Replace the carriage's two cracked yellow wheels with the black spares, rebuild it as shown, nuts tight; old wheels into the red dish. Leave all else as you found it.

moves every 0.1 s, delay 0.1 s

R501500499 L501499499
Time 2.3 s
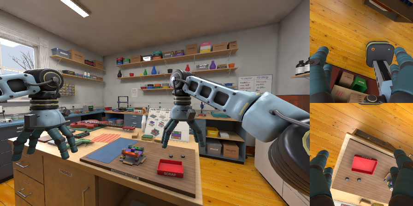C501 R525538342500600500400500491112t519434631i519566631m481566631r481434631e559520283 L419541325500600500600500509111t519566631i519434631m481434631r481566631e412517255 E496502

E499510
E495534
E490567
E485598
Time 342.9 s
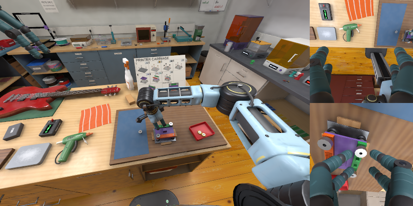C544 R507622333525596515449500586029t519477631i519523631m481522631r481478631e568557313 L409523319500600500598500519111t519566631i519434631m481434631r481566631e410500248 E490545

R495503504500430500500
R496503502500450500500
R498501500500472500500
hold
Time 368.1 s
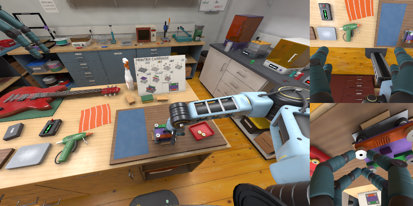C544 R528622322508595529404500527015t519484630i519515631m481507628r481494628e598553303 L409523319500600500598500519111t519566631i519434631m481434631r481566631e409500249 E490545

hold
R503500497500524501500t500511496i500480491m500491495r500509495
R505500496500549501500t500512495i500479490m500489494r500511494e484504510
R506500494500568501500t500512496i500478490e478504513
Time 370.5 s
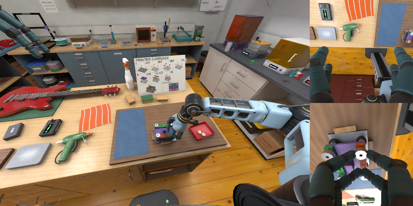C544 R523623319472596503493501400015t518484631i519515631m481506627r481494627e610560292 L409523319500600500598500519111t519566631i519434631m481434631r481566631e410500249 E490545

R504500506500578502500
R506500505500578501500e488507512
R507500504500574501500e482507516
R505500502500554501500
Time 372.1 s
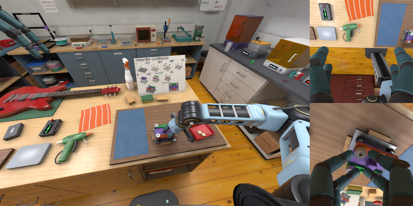C544 R524622321480596521429500430028t518477631i519521631m481514629r481486629e609562293 L409523319500600500598500519111t519566631i519434631m481434631r481566631e409500249 E490545

R496498493501427501500m500507502r500493502
R498498492501427501500
R499499492500427500500m500503501r500497501
R501499492500426500500
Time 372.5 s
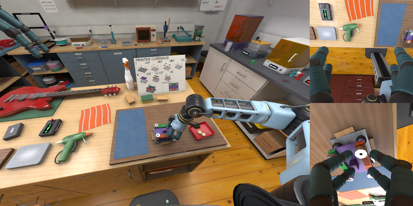C544 R523621319471596502493500400029t518477631i519523631m481521631r481479631e611560291 L409523319500600500598500519111t519566631i519434631m481434631r481566631e409500249 E490545

R502499492500426500500
R504499492500426500500
R505499492500426501500e479499519
R506500494500426500500
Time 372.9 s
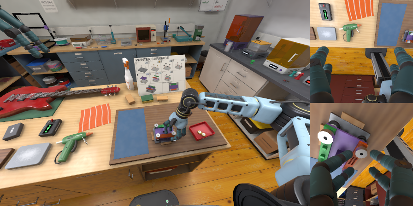C544 R524621315481596478577500436029t518477631i519523631m481522631r481478631e604560297 L409523319500600500598500519111t519566631i519434631m481434631r481566631e410500249 E490545

R507500495500426500500
R508500497500426500500
R508499499500427500500
R508499501500427500500
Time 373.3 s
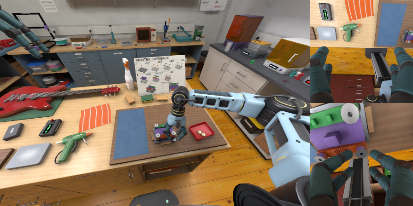C544 R527622314501596471600500504029t518477631i519523631m481522631r481478631e598560302 L409523319500600500598500519111t519566631i519434631m481434631r481566631e410500248 E490545

R507499502500427499500e479495513
R507499504501426499500e482491511
R506499505501426499500
R505499506500427499500
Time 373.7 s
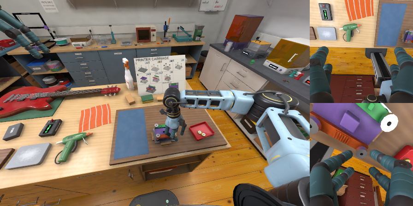C544 R530622316522596482564500577029t518477631i519523631m481522631r481478631e592559306 L409523319500600500598500519111t519566631i519434631m481434631r481566631e410499248 E490545

R503499507500427499500
R501500507500427499500
R499500507500427499500
R498500506500427499500
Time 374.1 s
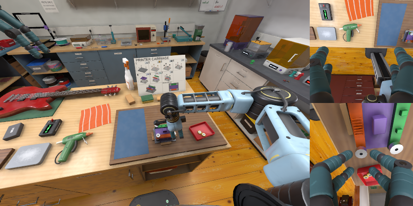C544 R531622319529596504486499599029t518477631i519523631m481522631r481478631e590557307 L409523319500600500598500519111t519566631i519434631m481434631r481566631e410500248 E490545

R496502506500427500500
R496502504500439500500
R498502502500461500500
hold
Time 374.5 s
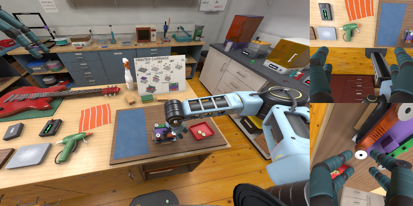C544 R529622321518596523422500562029t518477631i519523631m481522631r481478631e594555305 L409523319500600500598500519111t519566631i519434631m481434631r481566631e409500249 E490545

hold
hold
R500499499
R500499499501500500500t501505500i500495500m500496500r500505500
R500499499501498500500
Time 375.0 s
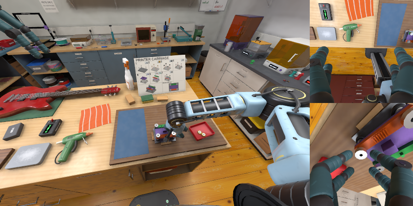C544 R529622322515596525416500554029t518477631i519523631m481522631r481478631e595554304 L409523319500600500598500519111t519566631i519434631m481434631r481566631e410500249 E490545

R500500500500496499500t500505500i500495500m500496500
Rt500505500i500495500m500496500r500505500
Rt500503500i500495500m500496500
Rt500499500i500499500m500496500r500504500
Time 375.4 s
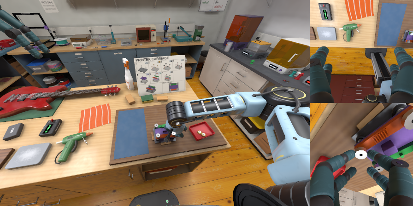C544 R529622322515596525414500552018t519483631i519517631m481518631r481483631e595554304 L409523319500600500598500519111t519566631i519434631m481434631r481566631e409500249 E490545

R500500499500504500500t500504499i500495498m500496499r500504499
R502500497501523500500t500510496i500487494m500489495r500511495
R504500495501546500500t500515494i500480491m500483492r500517492e486504508
R505500494501562501500t500515494i500480491m500485493r500515492e485505508
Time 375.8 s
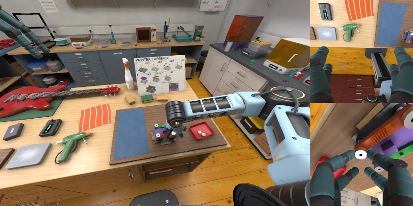C544 R529622322517596524418500557016t519483631i519516631m481512630r481489630e594555305 L409523319500600500598500519111t519566631i519434631m481434631r481566631e409500249 E490545

R504500492500570501500r500510495e485507507
R502500491500573500500e490508505
R500500491500574500500
R499500491500574500500
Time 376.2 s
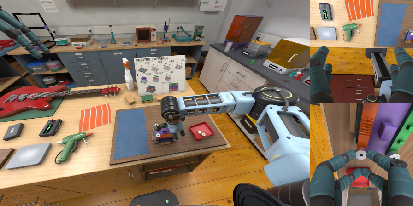C544 R531623319529596504488500599015t519484631i519515631m481506627r481495627e589557307 L409523319500600500598500519111t519566631i519434631m481434631r481566631e409500249 E490545

R497500492501574500500
R496500492500573500500
R495500493500574500500
R493500495500574500500
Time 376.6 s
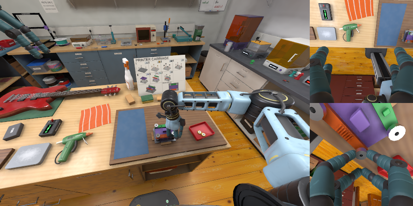C544 R530623316522596481566500575015t518485631i519515631m481506627r481495627e591561306 L409523319500600500598500519111t519566631i519434631m481434631r481566631e409500249 E490545

R492500496500574500500e519501489
R492500498500574500500
R492499500500574501500
R492500502500574501500
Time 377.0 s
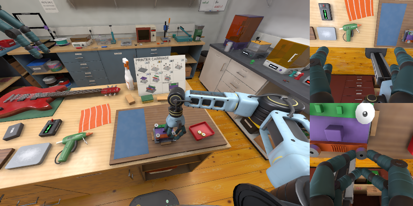C544 R527623314501596471600500501015t518485631i519516631m481506627r481495627e598561302 L409523319500600500598500519111t519566631i519434631m481434631r481566631e409500249 E490545

R493500503500574501500
R494500504500574501500
R495499506500573501500
R496499506500573501500
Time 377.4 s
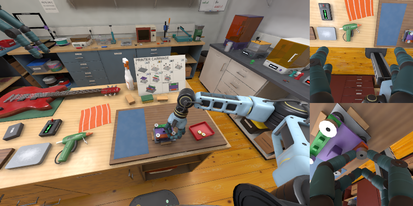C544 R524623316479596481567500426015t518485630i519516631m481506627r481495627e606561296 L409523319500600500598500519111t519566631i519434631m481434631r481566631e409500249 E490545

R498500507500574501500
R499500507500574501500e510498490
R501500507500574501500e505498495
R502499506500574501500
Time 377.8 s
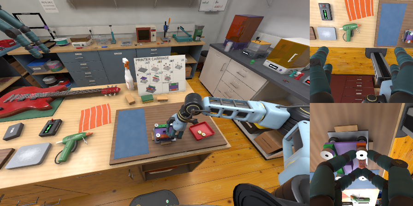C544 R523623319472596501501501400015t519485630i519516631m481506627r481495627e610561292 L409523319500600500598500519111t519566631i519434631m481434631r481566631e409500249 E490545

R504499506500574501500
R505499505500574501500
R506499503501570501500
R504499502501551501500
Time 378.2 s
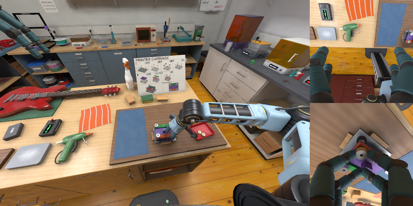C544 R524623321481596521427501432015t519485631i519516631m481506627r481495627e609562293 L409523319500600500598500519111t519566631i519434631m481434631r481566631e409500249 E490545

R502499500501529501500
hold
hold
hold
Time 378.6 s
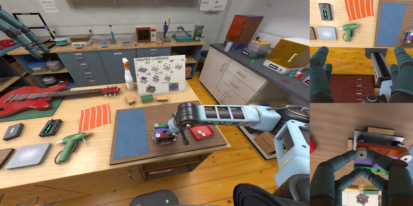C544 R526623322491595528404500471015t519485631i519516631m481506627r481495627e606565295 L409523319500600500598500519111t519566631i519434631m481434631r481566631e409500249 E490545

R500500499
R500499499500499500500t500506498i500489496m500495498r500505498
R499499499500497500500t500501500i500501500m500499500r500499500
R498497498500484500500t500498500i500502500m500502500r500498500e504495497
R496496497500462499500t500496500i500504500m500504500r500496500
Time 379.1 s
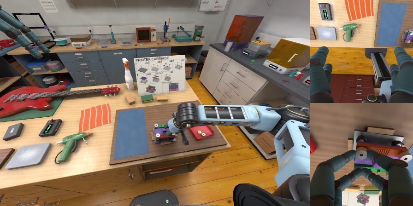C544 R526623322491596528405500470016t519484631i519516631m481507628r481494628e606565295 L409523319500600500598500519111t519566631i519434631m481434631r481566631e409500249 E490545

R495496496500443499500t500494500i500506500m500509501r500491501
R494498494500433500500t500494500i500505500m500511502r500489502e511490490
R495498493500429500500t500497500i500502500m500510503r500490503
R497499492500427500500m500507502r500492502
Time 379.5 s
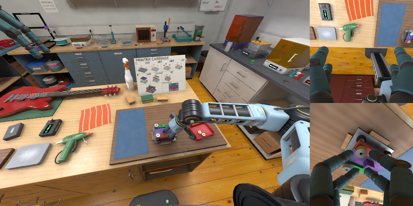C544 R523622321477596517440501420029t519477631i519522631m481516629r481484629e610561292 L409523319500600500598500519111t519566631i519434631m481434631r481566631e409500249 E490545

R498499492500426501500m500505502
R499499492500426501500m500503501r500497501
R501499491500426501500
R503499491500426500500
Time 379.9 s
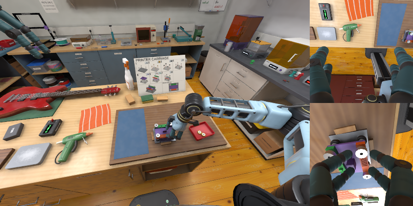C544 R523622318472596498509500400029t519477631i519522631m481522631r481479631e609561293 L409523319500600500598500519111t519566631i519434631m481434631r481566631e409500249 E490545

R504499492500426500500e480499519
R506499493500426500500
R507499494499426500500
R508499496499426500500
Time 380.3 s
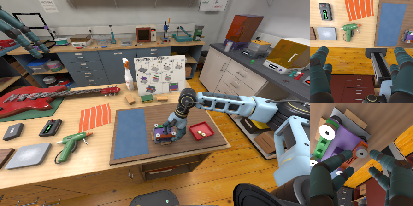C544 R525622315485596476586500449029t519477631i519522631m481522631r481478631e602561299 L409523319500600500598500519111t519566631i519434631m481434631r481566631e409500249 E490545

R508500498500426500500
R508500499500426500500
R508499501500426499500e476495515
R507499503500426499500e479493513
